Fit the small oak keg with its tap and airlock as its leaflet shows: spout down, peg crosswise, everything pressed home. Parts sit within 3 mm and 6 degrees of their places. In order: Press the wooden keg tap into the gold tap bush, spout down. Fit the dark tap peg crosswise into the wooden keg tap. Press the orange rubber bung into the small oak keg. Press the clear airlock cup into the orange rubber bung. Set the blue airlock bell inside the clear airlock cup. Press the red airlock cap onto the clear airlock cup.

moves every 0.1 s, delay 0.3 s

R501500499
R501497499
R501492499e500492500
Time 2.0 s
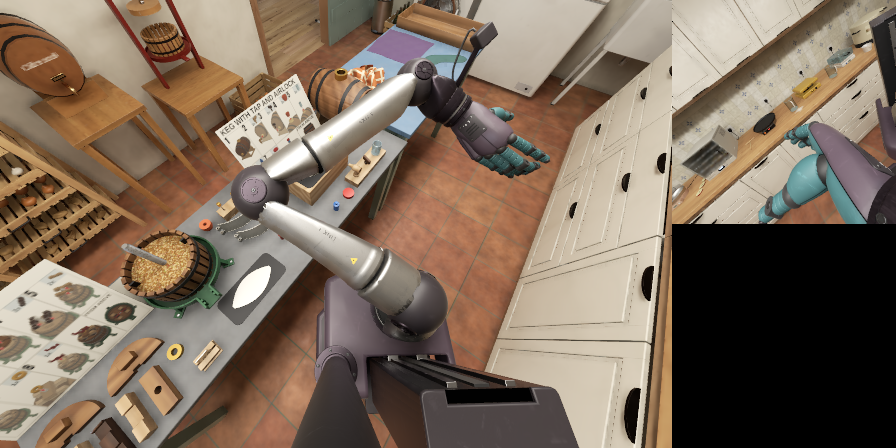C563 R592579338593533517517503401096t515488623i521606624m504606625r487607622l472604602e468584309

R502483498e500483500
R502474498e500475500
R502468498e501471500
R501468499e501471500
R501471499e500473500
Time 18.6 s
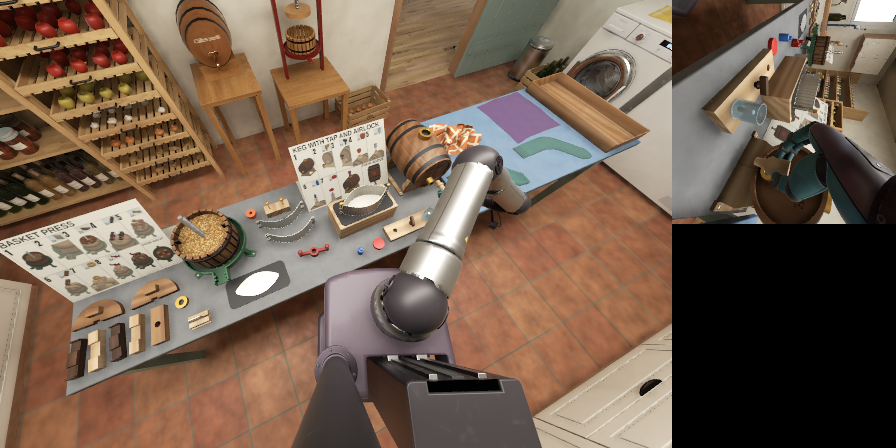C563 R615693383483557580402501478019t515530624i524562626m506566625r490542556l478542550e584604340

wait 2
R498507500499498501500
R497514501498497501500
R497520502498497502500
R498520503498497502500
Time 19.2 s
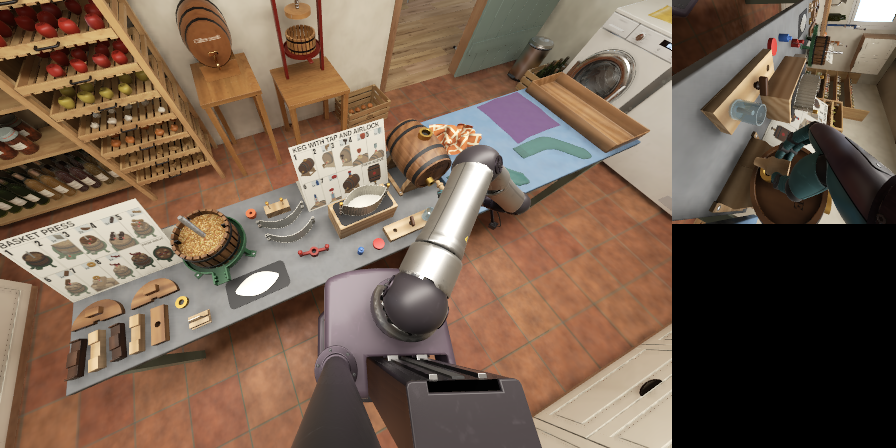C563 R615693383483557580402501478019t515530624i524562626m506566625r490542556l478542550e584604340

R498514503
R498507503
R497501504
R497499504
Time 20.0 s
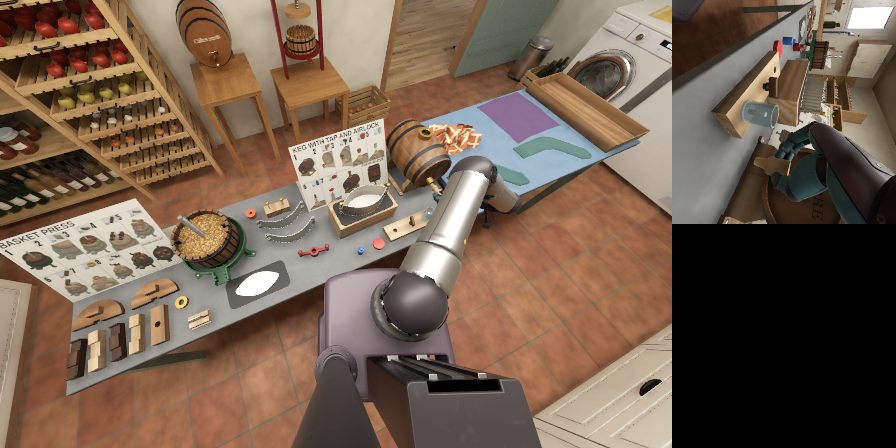C563 R613700386478559578403498474019t515530624i524562626m506566625r490542556l478542550e585612340

hold
R498499502
hold
hold
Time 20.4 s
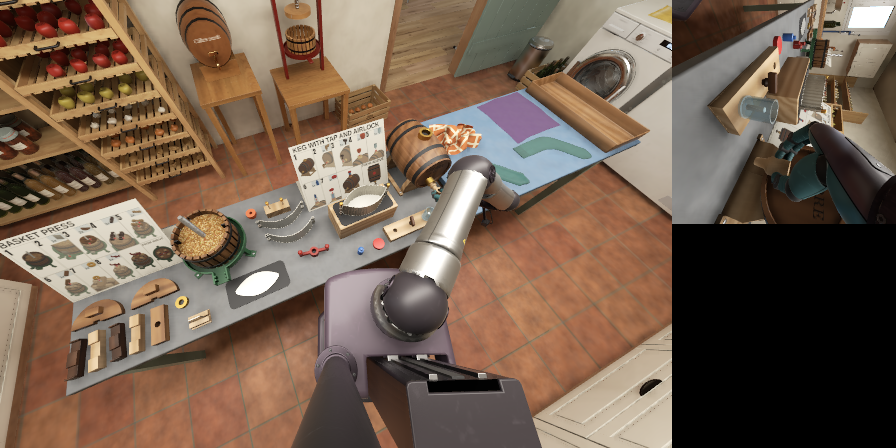C563 R612700388478559578403498474019t516530624i524562626m506566625r490542556l478542550e585612340

hold
R498499500t501518494i499491497m499489495r500501500l500500501
R498499502500500501500t502526490i498487495m499485493
R497499504t503528489
R497499505i498487495
R496499506
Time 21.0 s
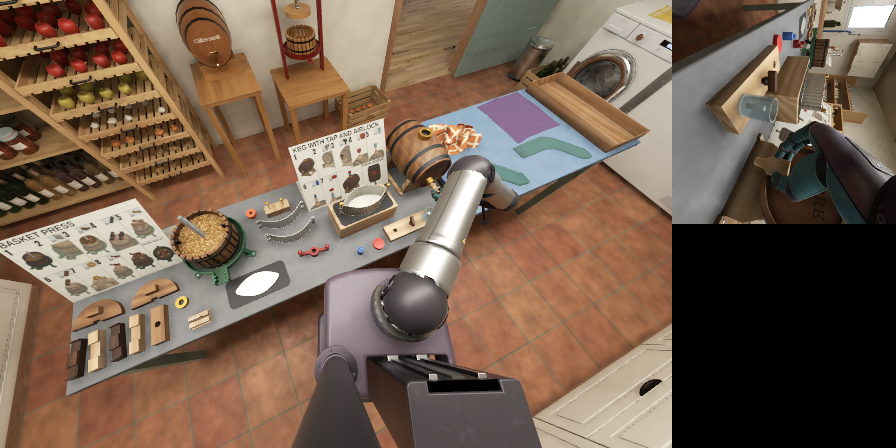C563 R612700389478559578403498474019t516530624i524562625m506566625r490543556l478542551e584612340

R495498507
R495498509
R494498511
R494499511
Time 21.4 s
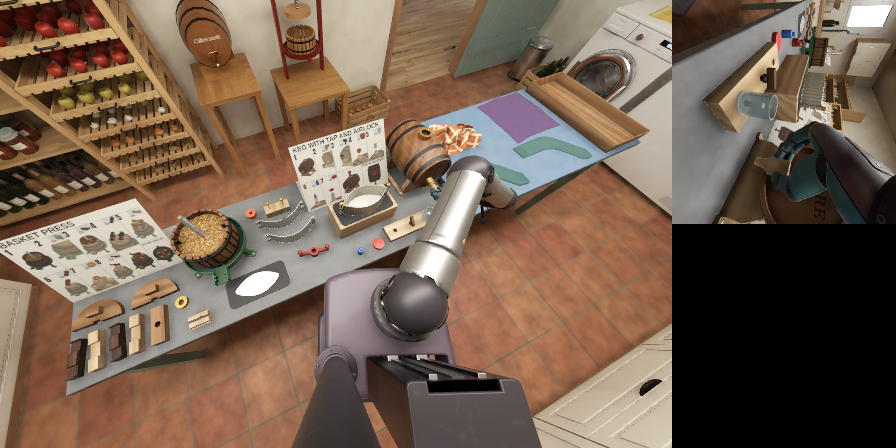C563 R611700390478559578403497474018t516530624i524562625m506565625r490543556l478542551e584612340

hold
Rt501529488i497486495m499487495
R495499508
R497499505
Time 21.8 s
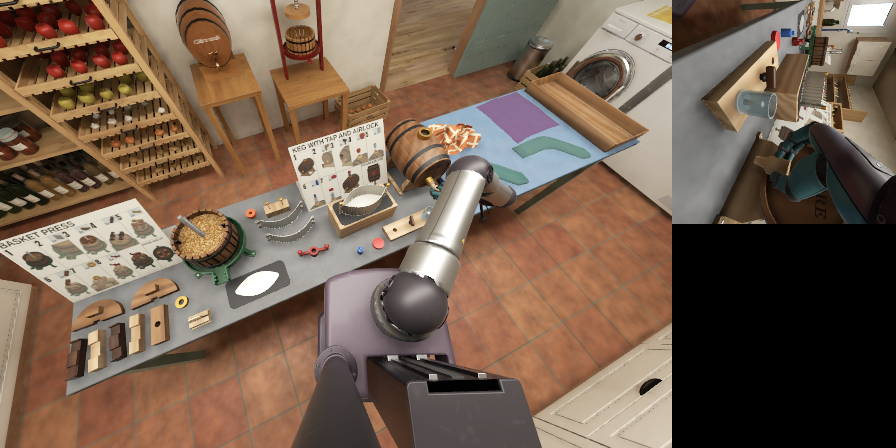C563 R611700392478560577403497474018t517530624i524562625m506564624r490543556l478542551e584612341

R498499500
R500499497
R500499495
R500499495501500500500
hold
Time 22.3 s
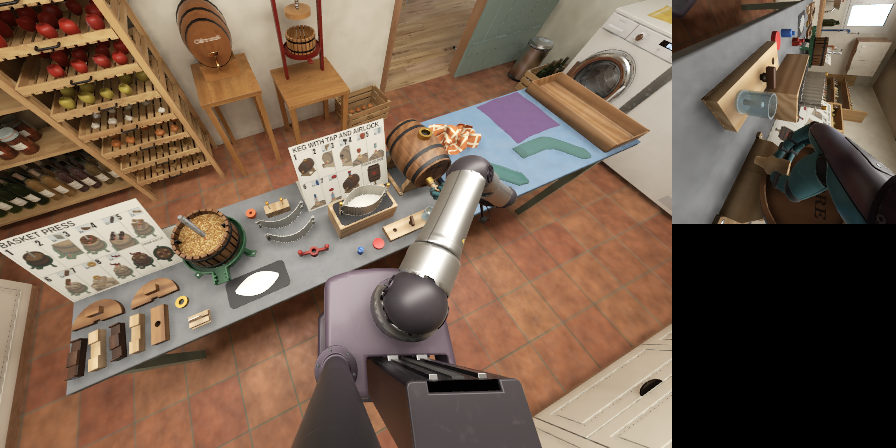C563 R611700391478559577403497474018t517530624i524562625m506564624r490543556l478542551e584612341

hold
hold
Rt501515495i499493498m500493497
R499498498t501500500i500500501m500499500
Rt500498500i500502500m500502500
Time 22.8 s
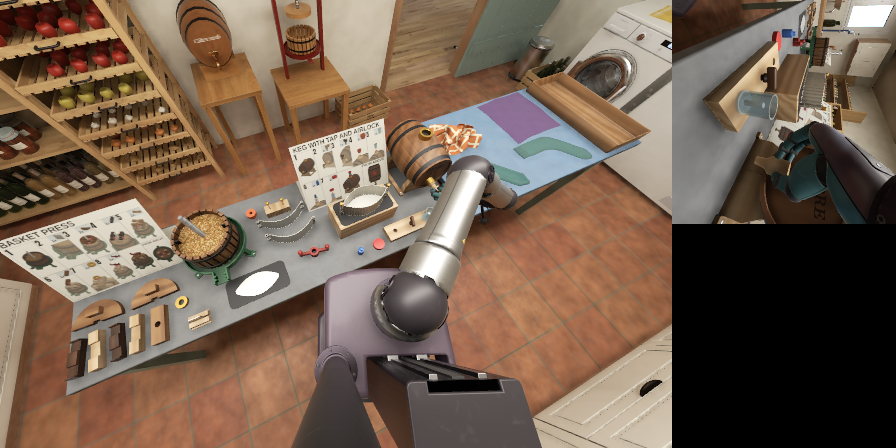C563 R611700390478559578403498474018t516530624i524562625m505565625r490543556l478542551e584612340

R500498497t500496500i500504500m500504500
R502493490t499490500i500510500m500510500r500499502l500500501
R503487480499500500500i500510500m501510500r500500504l501497503
R498484467497502501500t499494500m501504500r500499504l500499503
R489485457493503501500t500499500l501498505e493467501
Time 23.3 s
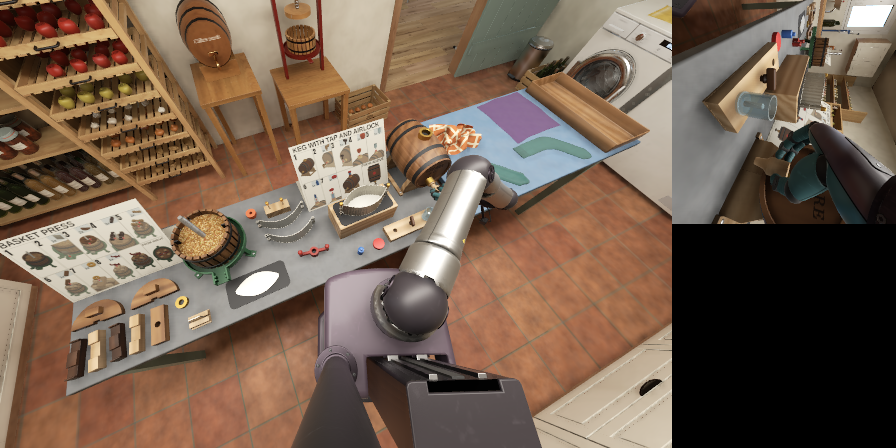C563 R611700390478559578403497474025t516526624i524565625m505568625r490543556l478542551e584612340

R474491451489505502500r500497504e488464503
R463497449485506503500t500501500r500498505l501499504
R456503448483507504500r500498503
R455507451482508504500r500500502l500500502
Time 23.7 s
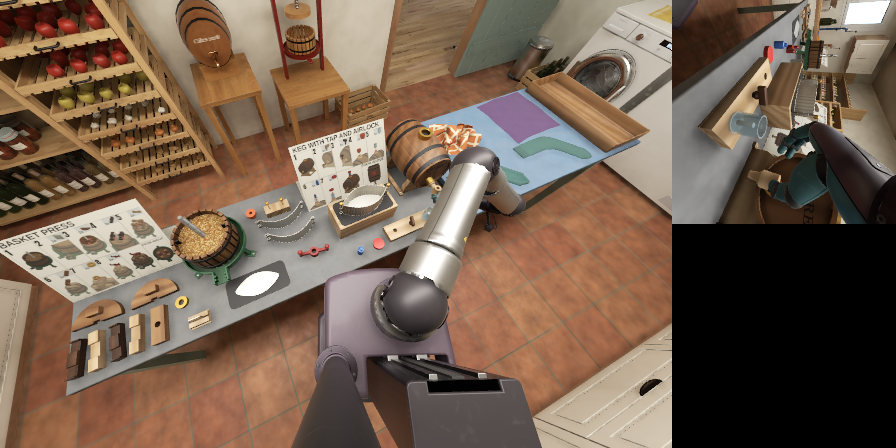C563 R609695376480563575403495478039t515519624i524573625m506574625r490541561l478539557e582602341

R455514457483507504500r500500501
R458522467484507504500
R467528484488504503500
R479528499
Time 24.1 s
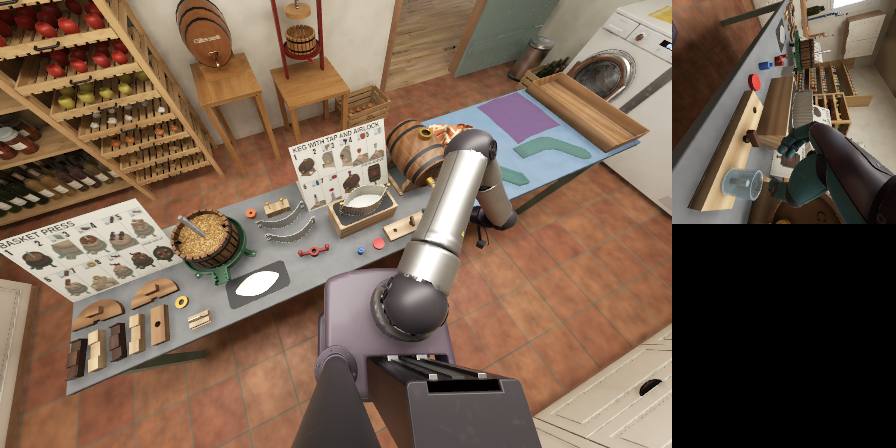C563 R596697361483575564401488488039t515520624i524573625m506574625r490540565l479539559e576595343

R490520505
hold
R499502500500501500500
hold
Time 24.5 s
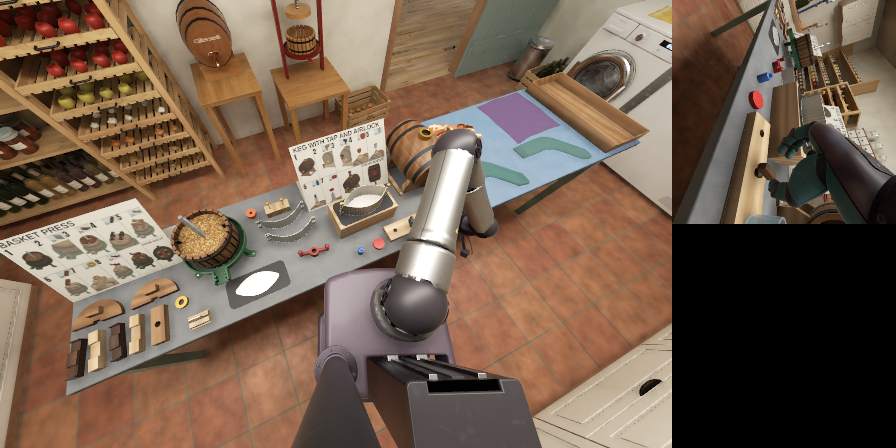C563 R585707356483582555402484494039t515520624i524574625m506574625r490540566l478539560e570599346

hold
R498507507t500505500i500496500m500495500
R497515513500499500500
R496519516t500505500i500496500m500495500
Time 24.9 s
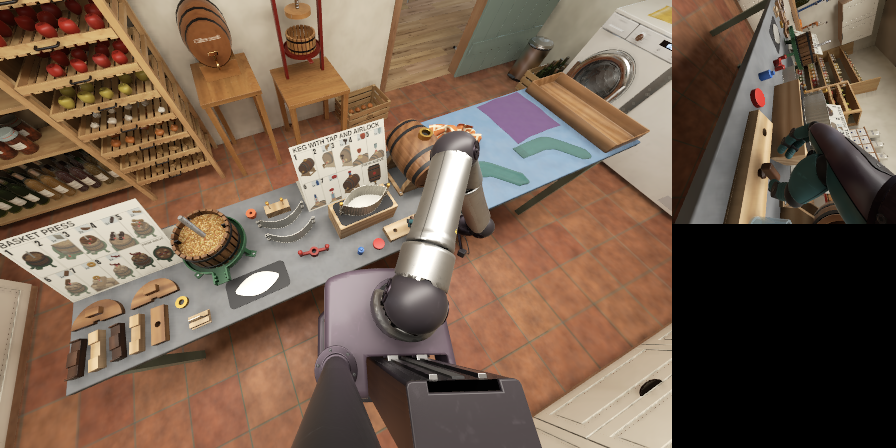C563 R585708357483582555401484495039t515520624i524574625m506574625r490540566l478539560e570599347

R497517512t500504500i500496500m500495500
R498510506t500504500i500496500m500495500
Rt499504500i500496500m500495500
Rt499504500i500496500m500495500
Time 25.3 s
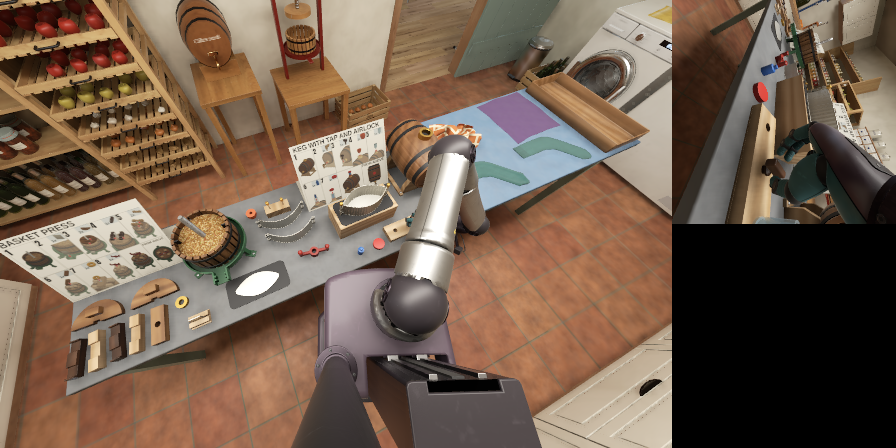C563 R584713361483582555402483494029t516525624i524569625m506568625r490540566l478539560e570602347

Rt500504500i500496500m500495500
Rt500504500i500496500m500495500
Rt500505500i500496500m500495500
Rt500505500i500496500m500495500
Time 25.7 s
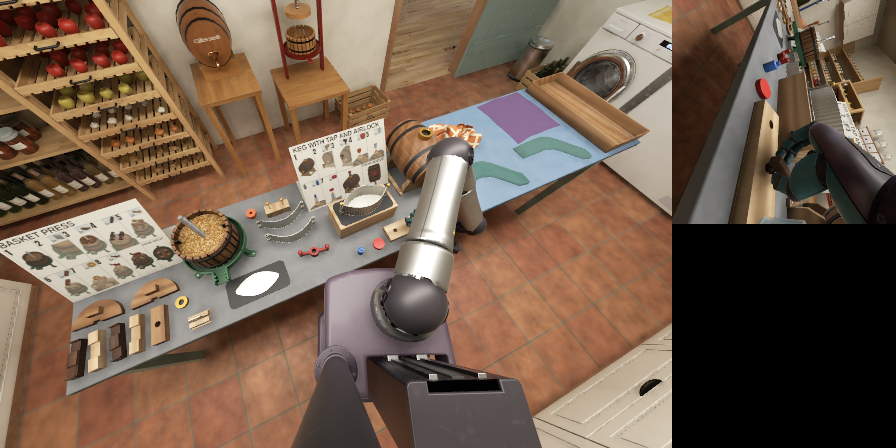C563 R584715362483582555402483494017t515530624i524563625m506561625r490540566l478539560e570604347

Rt500500499i500496500m500499500
Rt500499499i500495500
Ri500495500
hold
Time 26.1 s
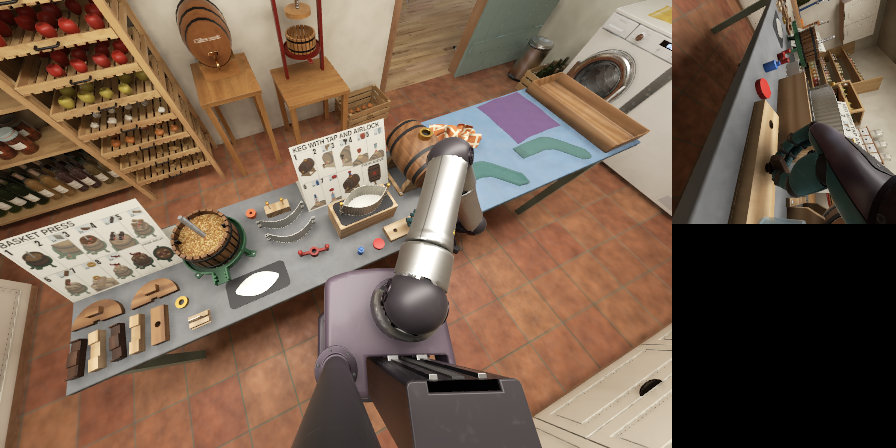C563 R584715362483582555402483494010t515533625i524559625m506558626r490540566l478539560e570604347

Rt500505499i499499499m500497499
Rt501508499i499499499m500496499r500500497l501500497
hold
R501499500i500498499r500500497
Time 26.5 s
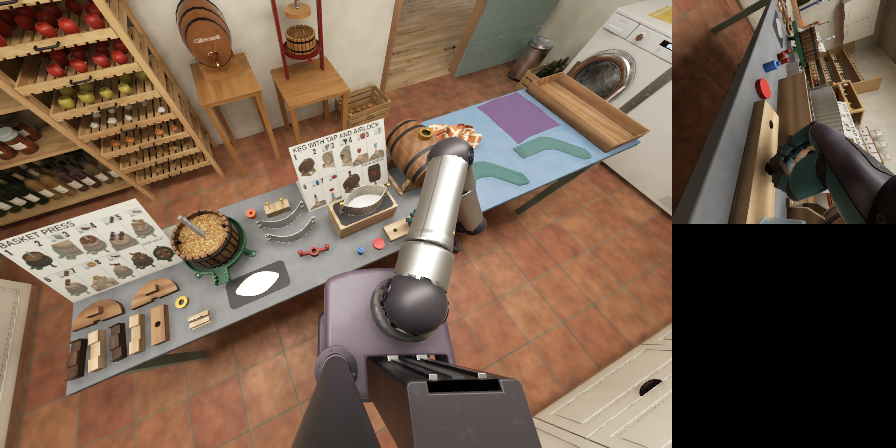C563 R584715362483582555402483494010t515531624i524556626m506557625r490540566l478539560e570604347

Ri500497499m500496498r500500497l500500498
Rl500500498
Rr500501497l500501498
hold
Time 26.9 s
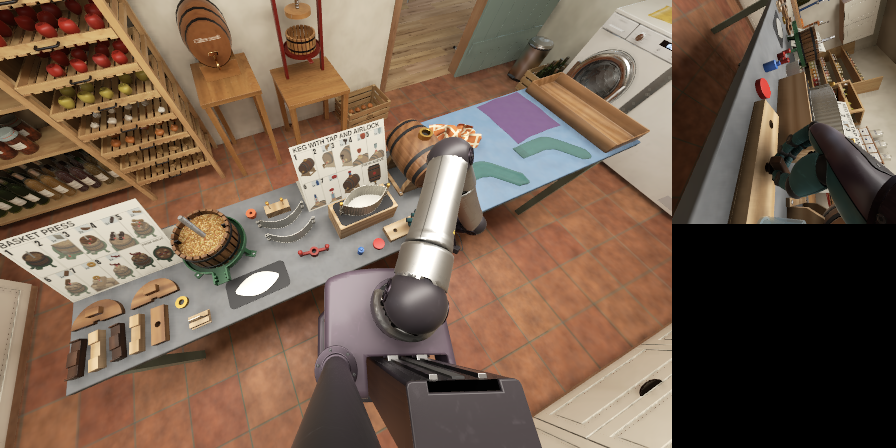C563 R584715362483582555402483494008t515533624i524557625m507557626r490540562l479539557e570604347

hold
R499489499r499501499l500501498
R499479499
R500467499500501500500
R501462500500502500500
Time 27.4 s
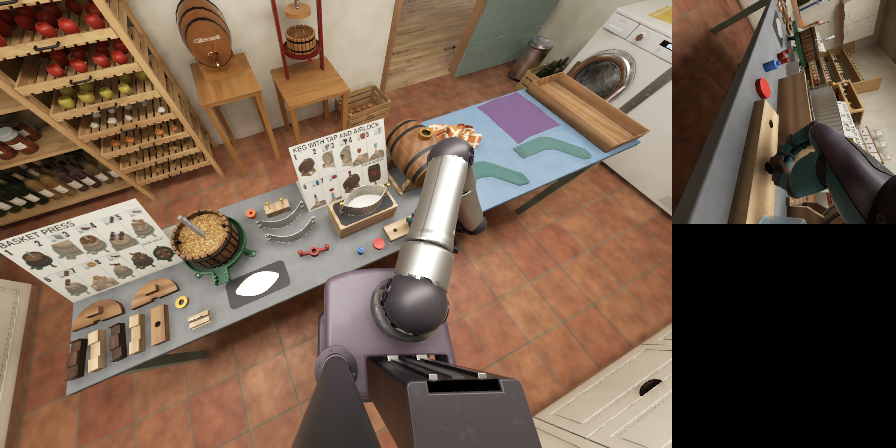C563 R584715362483582555402483494008t515533625i524556625m507557625r490541559l479540554e570604347

R505457504500507500500
R509455509500513500500e490463494
R513459512500518500500
R515465514499521500500
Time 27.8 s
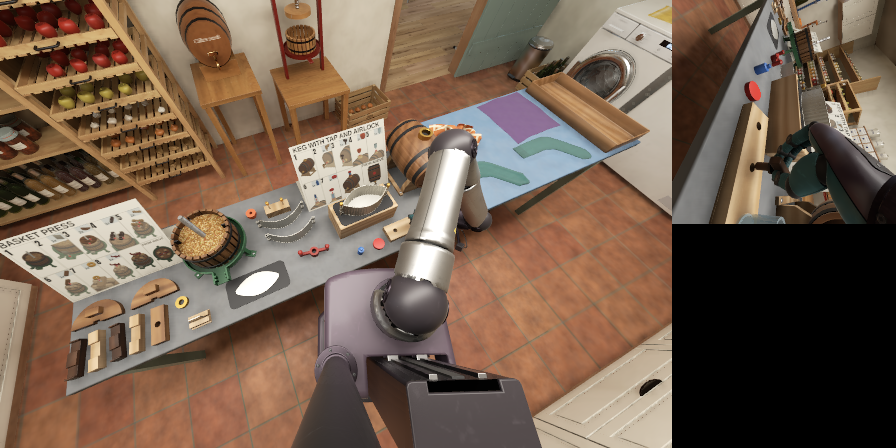C563 R585704362484582555401484496008t516533625i524556625m507556625r490541559l478541553e567593346

R516474515499522501500
R516480515499523501500
R516485515500523501500
R516488515500523500500
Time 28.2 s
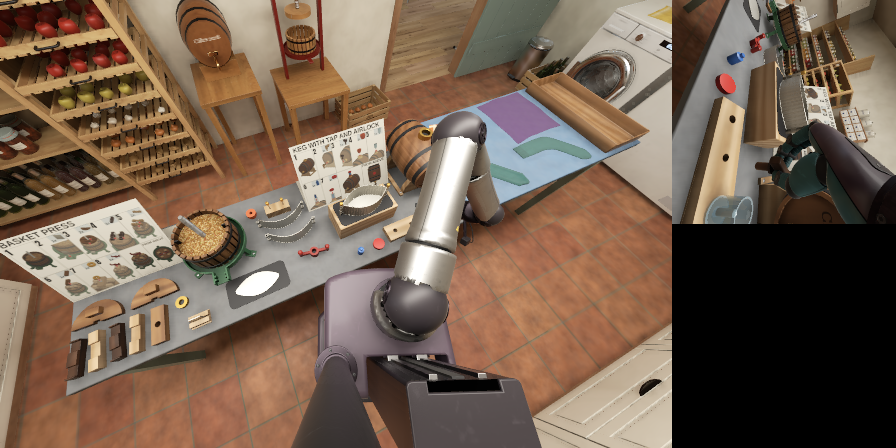C563 R589692366494582557402484513008t516533625i524556625m507556625r490541559l478541553e565584345

R516490515500523500500
R516491516500522500500
R516492515499523501500
R516492516499523500500
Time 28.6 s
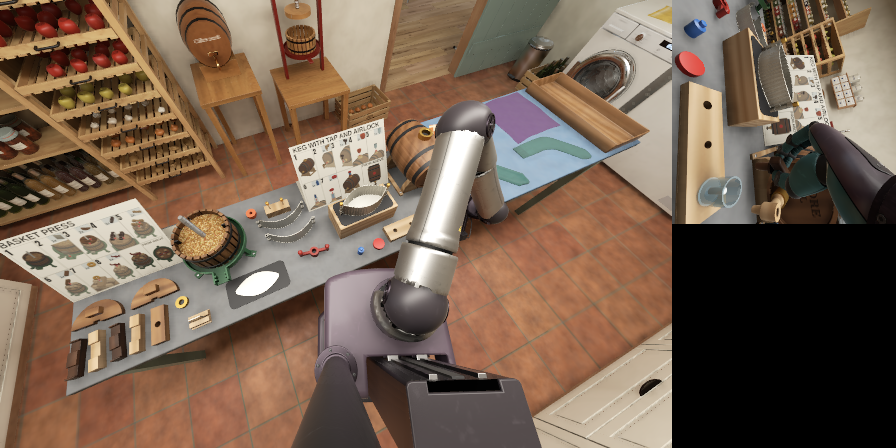C563 R595686372508583555410483539008t516533625i524556625m507556625r490541559l478541553e564578342

R516493515499523500500
R516493516500522500500
R516494516500522500500
R516494517500523500500
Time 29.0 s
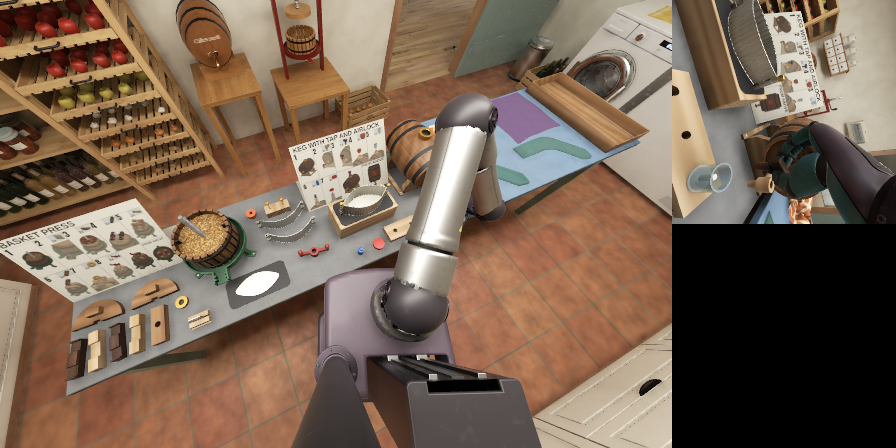C563 R602683377522584550424483563008t516533625i524556625m507556625r490541559l478541553e561573341

R514495518499522500500
R512497520499520500500
R506502522500515500500e484503505
R501505523500511500500
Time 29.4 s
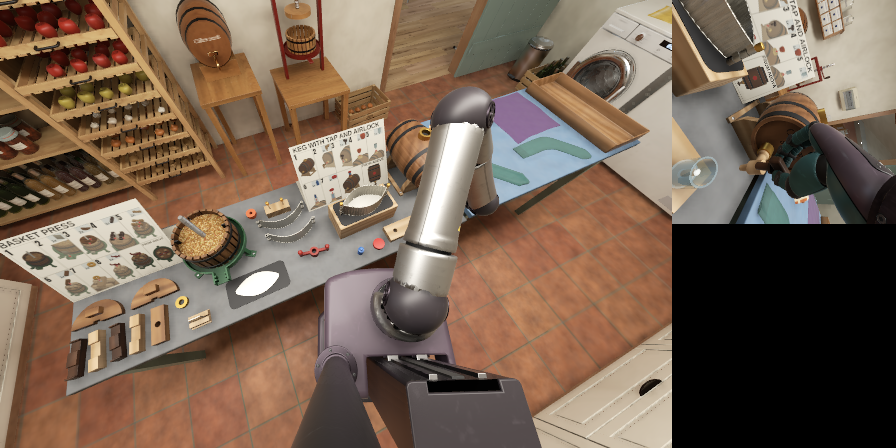C563 R609681383536584541446483582008t516533625i524556625m507556625r490541559l478541553e556569340

R498506516
hold
R499500501
Rt500507498i499498500m499497499r500501499
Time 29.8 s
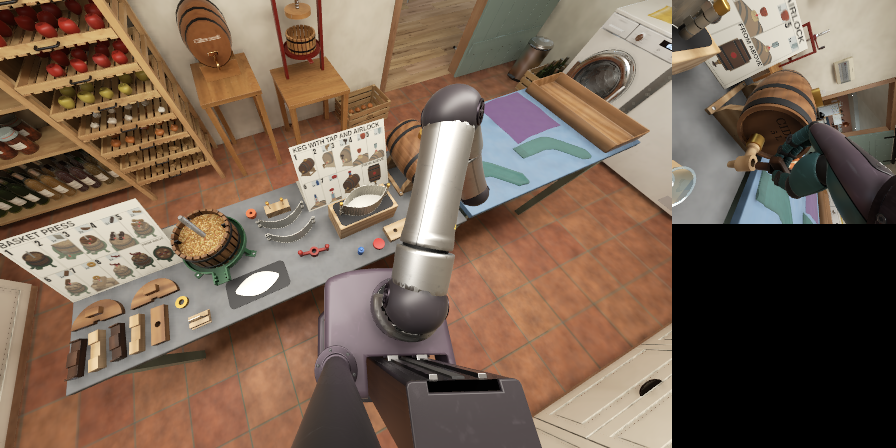C563 R611682390541585533461483590008t516533625i524556625m507556625r490541559l478541553e553570341

hold
R500499500500500499500
R500500500498500498500
R500501501497499497500
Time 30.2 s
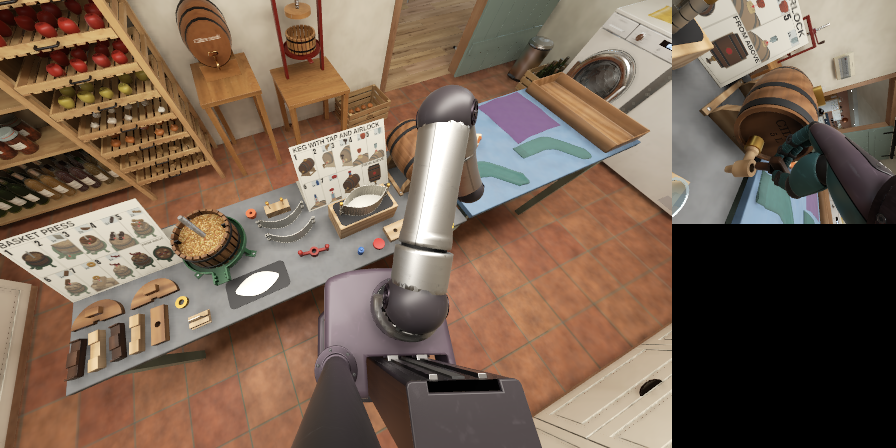C563 R611682392542585532463484591008t516533625i524557626m507556625r490542558l478541553e552571342

R500501501495498497500
R500501502495498497500
R500501502494499497500
R500501502495499497500
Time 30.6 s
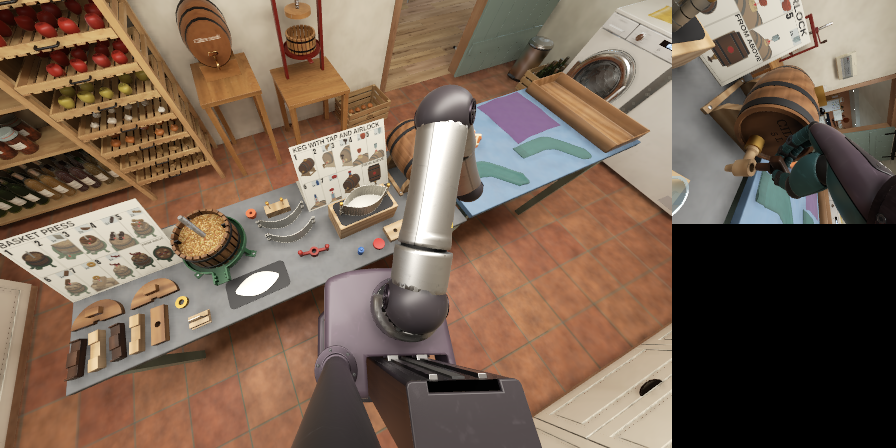C563 R611683392544584531462486591008t515533624i523557626m506557626r490542558l478541552e551571342

R500503501496499498500
R500506499
R499509499
R499511499
